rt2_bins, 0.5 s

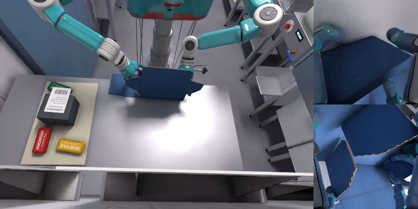R 431 -148 957, 6 57 -82, 12 81 58, 126, tips 0 -74 123, 76 0 121, 0 73 123, -78 0 121. L 479 49 935, 59 -7 -80, 63 65 41, 66, tips 0 42 123, 43 0 123, 0 -37 124, -24 0 123. Base. Camera 905 -158 1649, -44 10 -89, 6 99 8

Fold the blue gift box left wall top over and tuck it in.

0 128 128 128 128 128 128 0 128 128 128 128 128 128 128 128 128 128 128 128 129 129 128 128 121 128 182 128 118 126 113 128 125 128 142 124 140 128 122 128 128 128
